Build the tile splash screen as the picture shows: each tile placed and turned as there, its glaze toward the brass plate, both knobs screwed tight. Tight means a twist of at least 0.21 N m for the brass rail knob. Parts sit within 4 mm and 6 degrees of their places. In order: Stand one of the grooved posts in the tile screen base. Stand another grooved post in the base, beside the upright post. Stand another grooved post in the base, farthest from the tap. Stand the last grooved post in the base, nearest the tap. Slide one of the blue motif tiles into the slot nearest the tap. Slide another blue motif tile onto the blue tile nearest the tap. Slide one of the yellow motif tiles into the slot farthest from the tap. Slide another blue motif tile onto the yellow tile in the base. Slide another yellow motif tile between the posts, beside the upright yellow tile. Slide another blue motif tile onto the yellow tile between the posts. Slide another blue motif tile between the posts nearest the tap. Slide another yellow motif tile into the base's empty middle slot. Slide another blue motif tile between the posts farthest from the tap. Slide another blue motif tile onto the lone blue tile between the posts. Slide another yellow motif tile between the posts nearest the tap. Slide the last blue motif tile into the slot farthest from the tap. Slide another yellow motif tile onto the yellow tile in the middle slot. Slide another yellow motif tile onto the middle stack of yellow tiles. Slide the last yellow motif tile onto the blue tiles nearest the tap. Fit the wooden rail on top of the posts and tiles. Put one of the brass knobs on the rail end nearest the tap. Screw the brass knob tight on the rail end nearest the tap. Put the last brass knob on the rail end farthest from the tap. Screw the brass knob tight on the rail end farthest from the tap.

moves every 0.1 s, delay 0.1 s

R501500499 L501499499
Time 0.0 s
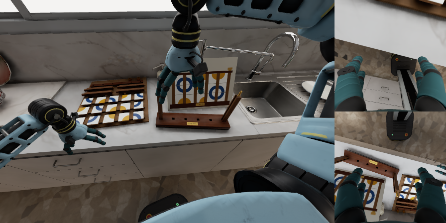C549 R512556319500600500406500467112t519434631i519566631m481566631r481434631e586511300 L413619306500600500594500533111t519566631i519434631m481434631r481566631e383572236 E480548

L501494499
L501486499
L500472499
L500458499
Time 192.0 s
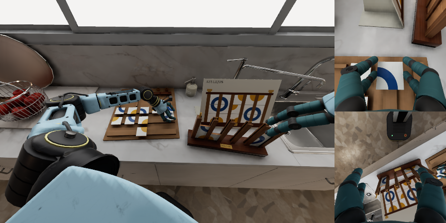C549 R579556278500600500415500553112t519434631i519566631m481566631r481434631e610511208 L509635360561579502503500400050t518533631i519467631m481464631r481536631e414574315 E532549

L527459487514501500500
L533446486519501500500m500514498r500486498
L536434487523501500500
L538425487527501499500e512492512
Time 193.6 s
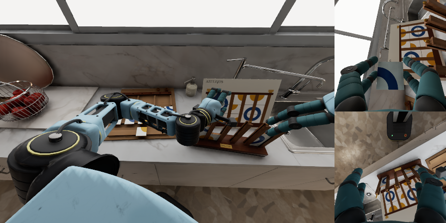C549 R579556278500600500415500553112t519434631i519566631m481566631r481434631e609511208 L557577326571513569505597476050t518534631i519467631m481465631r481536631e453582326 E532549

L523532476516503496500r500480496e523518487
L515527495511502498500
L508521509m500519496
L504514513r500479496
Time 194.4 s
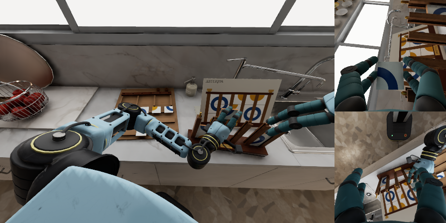C549 R579556278500600500415500553112t519434631i519566631m481566631r481434631e609511208 L567590319573494568510600498050t518534631i519467631m481465631r481536631e462589321 E532549

hold
Lr500477495
Lm500521496
L498499500
Lr500476495
Lm500522495
hold
Lr500475494
hold
Lm500523495
L498500499r500474494
L498502499500500499500
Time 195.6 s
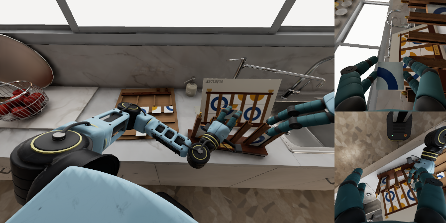C549 R579556278500600500415500553112t519434631i519566631m481566631r481434631e609511208 L567590320573494568510600498050t518534631i519467631m481465631r481535631e462589321 E532549

L497504499
L498505499m500524495
L498505499r500473494
L498504499m500524494
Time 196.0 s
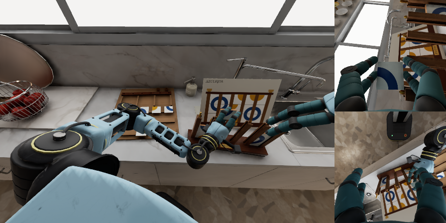C549 R579556278500600500415500553112t519434631i519566631m481566631r481434631e609511208 L567591320573494568510599498050t518534631i519467631m481465631r481535631e461590321 E532549

L497505500
L497505500m500525494
L498506500500500501500r500472493
L499506499500500503500
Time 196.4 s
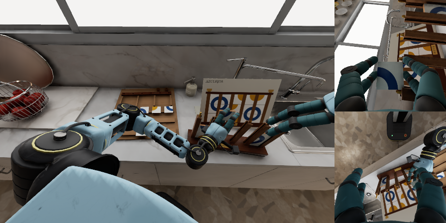C549 R579556278500600500415500553112t519434631i519566631m481566631r481434631e609511208 L566593320573494568510599498050t518534631i519467631m481465631r481535631e461590321 E532549

L500506499501500504500
L500507499501500505500m500526494r500471493
L501507499501500505500
L500507499501500505500
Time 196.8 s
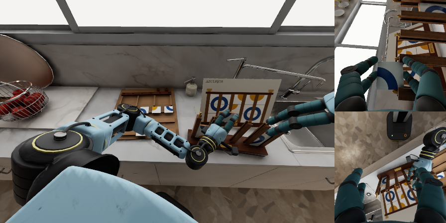C549 R579556278500600500415500553112t519434631i519566631m481566631r481434631e609511208 L567595320573496568506600499050t518534631i519467631m481465631r481535631e461591321 E532549

L500506499501500504500m500526493e502496502
L500506499501500504500m500527493
L500506499r500470492
hold
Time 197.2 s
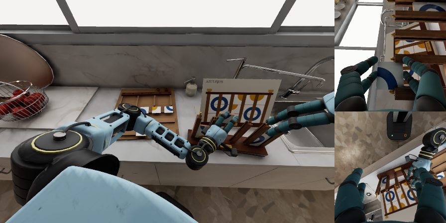C549 R579556278500600500415500553112t519434631i519566631m481566631r481434631e609511208 L567598320573499568501600500050t518534631i519467631m481465631r481535631e461590321 E532549

hold
Lm500528493
Lr500469492
hold
Lt500504500i500496500m500525494r500473493
L499502499t500508500i500492500m500520495r500477495
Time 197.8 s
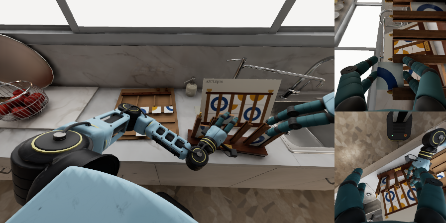C549 R579556278500600500415500553112t519434631i519566631m481566631r481434631e609511208 L567599320573500568501600500051t518534631i519467631m481465631r481535631e462590321 E532549

L499506499m500519496r500478496
L499514499m500518496r500479496
L499521499m500517497r500481496
L499527499m500516497r500482497
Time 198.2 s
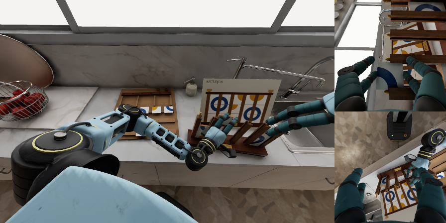C549 R579556278500600500415500553112t519434631i519566631m481566631r481434631e609511208 L567601320573500568501600500065t518541631i519459631m481464631r481535631e461591320 E532549

L499531499m500515497r500483497
L499532499m500514498r500484497e501508494
L498531499m500513498r500486498
L498526499m500512498r500487498
